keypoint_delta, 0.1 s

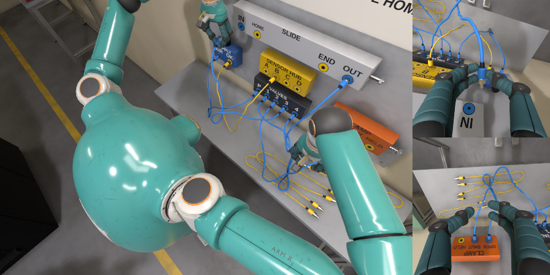R 213 621 250, 10 99 8, -69 1 73, 24, tips 0 -21 145, 12 20 146, -12 20 146. L -24 503 666, 5 100 5, -81 1 58, 10, tips 0 15 145, 12 -12 146, -12 -12 146. Base. Camera 1675, -11 86 49, 99 13 0

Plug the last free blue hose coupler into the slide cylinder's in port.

R500500500503501497497501504t500500500i500500500m500500500 L526490518510501496491501502t500484493i500513494m500512495 B500500500
